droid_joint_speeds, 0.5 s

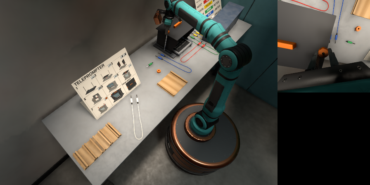R joints 29 3 91 0 86 -43, 618 -302 213, 1 0 -100, -26 97 0, 29. Base. Camera 215 742 1058, 29 -46 -84, -85 -53 0

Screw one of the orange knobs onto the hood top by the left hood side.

[0.00, 0.00, 0.00, 0.00, 0.01, 2.08, 0.82, 0.000, 0.000, 0.000]
